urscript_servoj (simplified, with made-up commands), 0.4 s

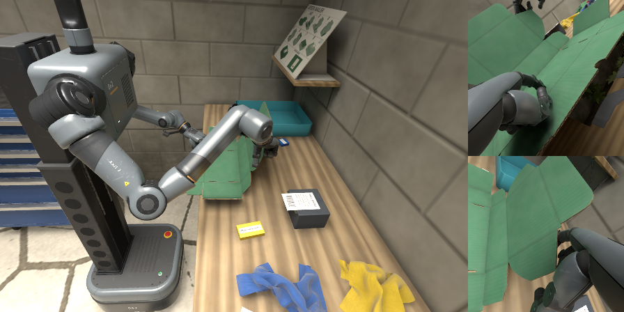R joints 32 22 -18 104 46 -87 -14, 597 -93 161, 1 0 -100, 60 80 1, 33, tips 17 13 110, 27 79 112, 6 44 74, -13 40 67. L joints -41 30 -19 134 25 -27 -16, 365 184 -12, 33 -15 -93, -80 48 -36, 0, tips 35 -77 94, 30 -111 120, 6 -40 65, -13 -38 59. Torso joints 683. Base. Camera 434 -744 662, 8 80 -59, 100 -6 5
right: servoj([0.5558, 0.3813, -0.3077, 1.8186, 0.8027, -1.5193, -0.2390])
right: rq_move(168)
right: set_thumb([0.017, 0.013, 0.110])
right: set_index([0.027, 0.079, 0.112])
right: set_middle([0.006, 0.044, 0.074])
right: set_ring([-0.013, 0.040, 0.067])
left: servoj([-0.7113, 0.5309, -0.3337, 2.3352, 0.4390, -0.4792, -0.2843])
left: rq_move(255)
left: set_thumb([0.035, -0.077, 0.094])
left: set_index([0.030, -0.111, 0.120])
left: set_middle([0.006, -0.040, 0.065])
left: set_ring([-0.013, -0.038, 0.059])
set_torso([0.683])
set_base([0.000, 0.000, 0.0000])

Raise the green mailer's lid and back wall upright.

right: servoj([0.4504, 0.4296, -0.3267, 2.0508, 0.9532, -1.6673, -0.3475])
right: rq_move(167)
right: set_thumb([0.018, 0.012, 0.111])
right: set_middle([0.006, 0.044, 0.075])
right: set_ring([-0.013, 0.040, 0.066])
left: servoj([-0.6948, 0.5083, -0.3377, 2.3133, 0.4104, -0.5228, -0.2761])
left: set_thumb([0.036, -0.075, 0.097])
left: set_index([0.029, -0.102, 0.124])
set_base([0.000, 0.000, 0.0002])
